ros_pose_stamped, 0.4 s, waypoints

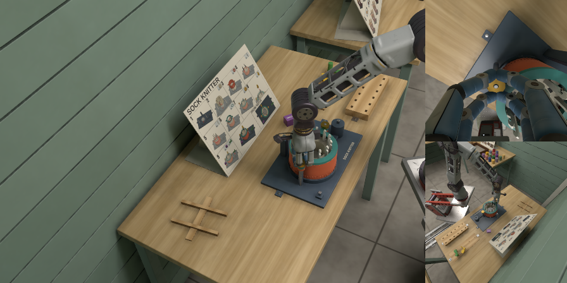R 779 -70 131, 0 0 -100, 2 -100 0, 0, tips 20 -5 145, 18 6 145, -18 5 145, -18 -4 145. Camera 1029 940 1335, 2 -69 -72, -99 8 -10
pose: {position: {x: 0.7792, y: -0.0697, z: 0.1314}, orientation: {x: -1.000, y: -0.008, z: 0.002, w: 0.000}}
gripper: {position: 0.0000}
thumb: {thumb_x: 0.0195, thumb_y: -0.0052, thumb_z: 0.1449}
index: {index_x: 0.0184, index_y: 0.0062, index_z: 0.1455}
middle: {middle_x: -0.0184, middle_y: 0.0048, middle_z: 0.1452}
ring: {ring_x: -0.0184, ring_y: -0.0043, ring_z: 0.1449}

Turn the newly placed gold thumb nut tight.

pose: {position: {x: 0.7800, y: -0.0690, z: 0.1324}, orientation: {x: -0.897, y: 0.443, z: 0.002, w: 0.001}}
thumb: {thumb_x: 0.0187, thumb_y: 0.0005, thumb_z: 0.1423}
index: {index_x: 0.0184, index_y: -0.0051, index_z: 0.1397}
middle: {middle_x: -0.0184, middle_y: -0.0070, middle_z: 0.1395}
ring: {ring_x: -0.0184, ring_y: 0.0066, ring_z: 0.1395}
